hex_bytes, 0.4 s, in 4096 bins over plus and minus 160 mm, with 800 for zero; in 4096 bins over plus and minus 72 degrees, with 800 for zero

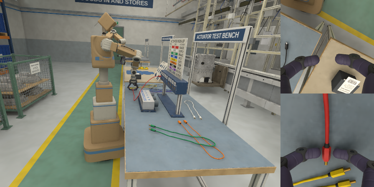R -59 549 1747, -1 99 14, -100 0 -7, 19, tips 0 -19 129, 0 17 130. L -224 310 2141, 0 100 0, -58 0 82, 25, tips 0 21 130, 0 -21 130. Base. Camera 550, 2 32 95, 100 -5 0

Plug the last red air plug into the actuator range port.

80A807833800800800E2E8008488108007D580F800800800800800800CD0800800800800800800800800800
